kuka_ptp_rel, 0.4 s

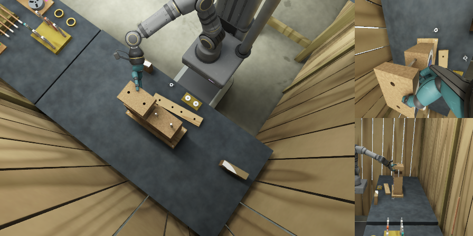R joints 91 14 64 101 45 61 87, 516 -89 328, 72 69 3, 5 0 -100, 28, tips 13 17 104, 17 57 105, 4 57 105. Torso joints 495. Base. Camera 665 227 1296, -16 -11 -98, -60 80 0

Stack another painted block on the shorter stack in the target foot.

PTP_REL {A1 -2.00, A2 3.70, A3 -1.64, A4 3.88, A5 -0.57, A6 -5.01, A7 -4.27}
GRIP(13.5)
